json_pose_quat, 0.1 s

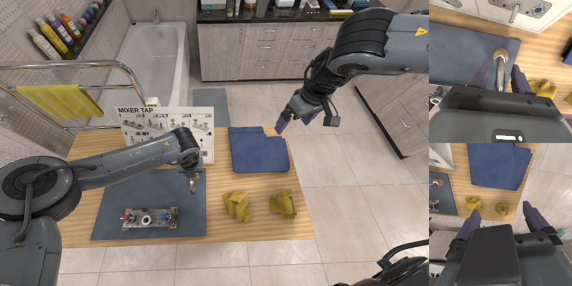R 421 -372 1204, 0 0 -100, 0 -100 0, 94. L 473 -20 950, 3 -1 -100, -32 -95 0, 48. Base. Camera 221 -23 1638, 45 -17 -87, -35 -94 0
{"right": {"position": [0.421, -0.372, 1.204], "rotation": [0.000, 1.000, 0.000, 0.000], "gripper": 0.094}, "left": {"position": [0.473, -0.020, 0.950], "rotation": [0.002, 0.987, -0.160, 0.017], "gripper": 0.048}, "base": [0.000, 0.000, 0.000]}

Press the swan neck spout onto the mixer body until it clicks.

{"left": {"position": [0.473, -0.020, 0.949], "gripper": 0.008}}
